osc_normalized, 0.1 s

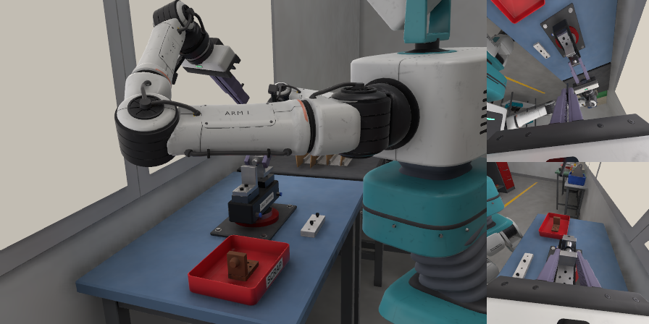R 517 25 1022, -34 75 -57, 91 41 0, 40. L 443 131 1212, 14 -73 -67, 99 12 8, 4. Base. Camera -344 812 1355, 73 -63 -27, -66 -75 -6

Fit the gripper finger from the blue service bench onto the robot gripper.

[-0.001, -0.003, -0.016, 0.000, 0.000, 0.000, 0.54, 0.000, 0.000, 0.000, 0.000, 0.000, 0.000, 0.99, 0.000, 0.000, 0.000]
